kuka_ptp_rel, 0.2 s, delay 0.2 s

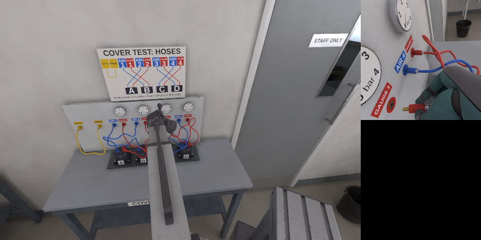R joints 53 94 90 151 63 -56, 419 -612 1075, 57 -47 -68, -80 -49 -34, 0, tips 10 41 119, 17 61 122, 7 33 70, -8 29 63, -17 29 66. Torso joints 699. Base. Head -64 35. Camera -9 90 1696, 35 -74 -58, -90 -43 0

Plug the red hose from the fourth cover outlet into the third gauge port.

PTP_REL {A1 -0.58, A2 0.23, A3 8.7, A4 -0.92, A5 2.59, A6 2.44}
GRIP(0.1)
